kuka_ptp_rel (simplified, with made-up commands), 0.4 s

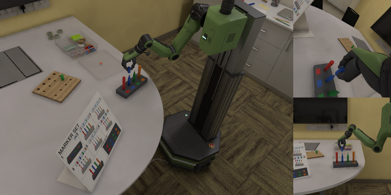R joints 12 12 119 -97 21, 504 -239 183, -1 0 -100, 94 -33 -1, 12, tips 15 31 124, 24 58 126, 6 58 125, -10 43 56. Torso joints 742. Base. Camera 1126 945 1247, -39 -59 -70, -87 48 8

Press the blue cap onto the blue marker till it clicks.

PTP_REL {A1 -0.78, A2 -0.09, A3 -0.21, A4 1.26, A5 0.00}
GRIP(0.0)
SET_thumb({thumb_x 0.0, thumb_y 3.5, thumb_z -1.4})
SET_index({index_x -0.2, index_y -1.4, index_z -0.8})
SET_middle({middle_x 0.2, middle_y -1.0, middle_z -0.7})
